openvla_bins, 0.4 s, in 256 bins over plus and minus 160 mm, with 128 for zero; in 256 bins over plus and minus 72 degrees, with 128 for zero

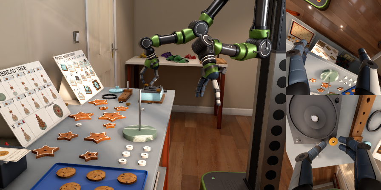R 26 -83 1771, -25 94 23, -97 -23 -10, 31, tips 0 -27 146, 12 21 146, -12 21 146. L 285 12 1249, -1 97 25, 35 24 -91, 126, tips 0 75 145, 12 -74 147, -12 -74 147. Base. Camera 1302, 1 -97 -25

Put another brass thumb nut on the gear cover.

125 119 127 135 59 100 55 128 132 127 128 128 128 128 128 128 128 128 128 128 128 128 255 128 128 128 128 128 128 128 128 128 128 128 128
